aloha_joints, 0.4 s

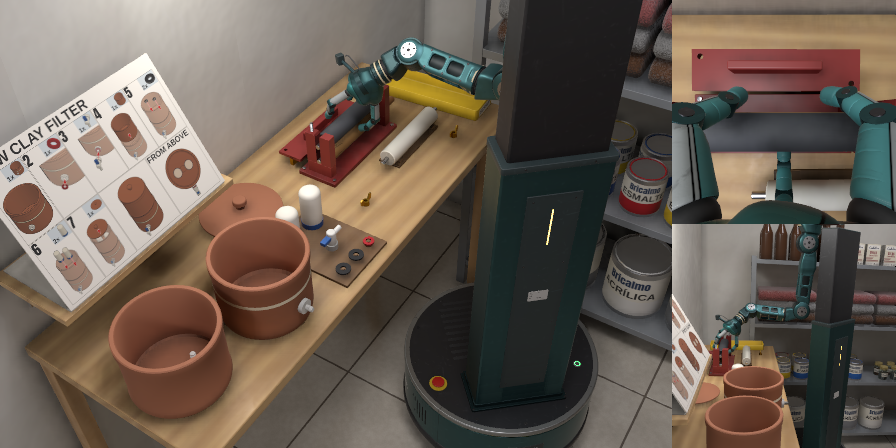R joints -47 -4 99 46 -51 93, 323 355 882, 35 39 -85, 36 -90 -26, 87, tips 0 -52 153, 45 26 153, -45 26 153. Torso joints 780. Base. Camera -1302 530 2021, 73 -6 -68, -13 -99 -6
[-0.823, -0.070, 1.727, 0.811, -0.894, 1.625, 0.59, 0.000, -0.052, 0.153, 0.045, 0.026, 0.153, -0.045, 0.026, 0.153, 0.780, 0.000, 0.000, 0.000]

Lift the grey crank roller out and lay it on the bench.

[-0.824, -0.070, 1.726, 0.811, -0.895, 1.626, 0.35, 0.000, -0.032, 0.153, 0.027, 0.016, 0.153, -0.027, 0.016, 0.153, 0.780, 0.000, 0.000, 0.000]
